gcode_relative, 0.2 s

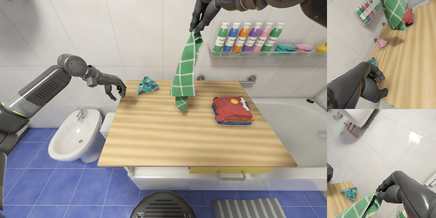R 528 -97 1265, 43 25 -87, 75 43 50, 0, tips 14 40 126, 23 52 126, 4 52 126, -12 47 122, -27 49 110. L 544 225 973, 0 0 -100, -65 76 0, 24, tips 15 -28 125, 21 -66 125, 4 -66 125, -12 -67 121, -28 -69 109. Base. Head 0 45. Camera 97 1 1373, 67 0 -74, 0 -100 0

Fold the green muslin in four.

T1 G91 G1 X-2.2 Y2.1 Z0.2 A-0.2 B-0.1 C0.4 S0.0
T2 G91 G1 X0.0 Y0.0 Z0.0 A0.0 B0.0 C0.0 S23.7
